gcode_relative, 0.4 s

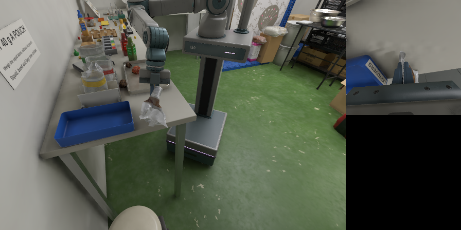R 595 -79 866, 30 5 -95, -48 87 -10, 2. Base. Camera 1029 191 1236, -69 -30 -66, -40 92 0

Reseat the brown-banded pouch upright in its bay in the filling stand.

G91 G1 X-43.3 Y-25.1 Z2.5 A0.0 B0.0 C0.0 S4.0
